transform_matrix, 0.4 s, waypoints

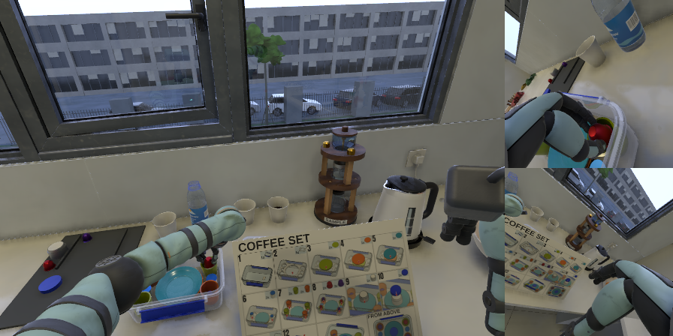R 363 -78 1212, 0 -1 -100, 100 0 0, 81, tips 13 -10 103, 18 89 104, 3 90 105. L 599 401 820, -1 1 -100, 3 -100 -1, 21, tips 12 -20 104, 18 -55 105, 4 -53 105. Base. Camera 153 36 1394, 83 36 -43, 38 -92 -5
right matrix: 0.000 1.000 -0.002 0.363 1.000 0.000 -0.006 -0.078 -0.006 -0.002 -1.000 1.212; gripper: 0.081; thumb: 0.013 -0.010 0.103; index: 0.018 0.089 0.104; middle: 0.003 0.090 0.105
left matrix: 1.000 0.027 -0.007 0.599 0.027 -1.000 0.011 0.401 -0.006 -0.011 -1.000 0.820; gripper: 0.021; thumb: 0.012 -0.020 0.104; index: 0.018 -0.055 0.105; middle: 0.004 -0.053 0.105
base: 0.000 0.000 0.000

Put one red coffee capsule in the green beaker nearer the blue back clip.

right matrix: 0.000 1.000 -0.003 0.363 1.000 0.000 -0.005 -0.078 -0.005 -0.003 -1.000 1.212
left matrix: 1.000 0.027 -0.007 0.599 0.027 -1.000 0.010 0.401 -0.006 -0.011 -1.000 0.820; gripper: 0.026; thumb: 0.012 -0.017 0.104; index: 0.018 -0.058 0.105; middle: 0.004 -0.056 0.106
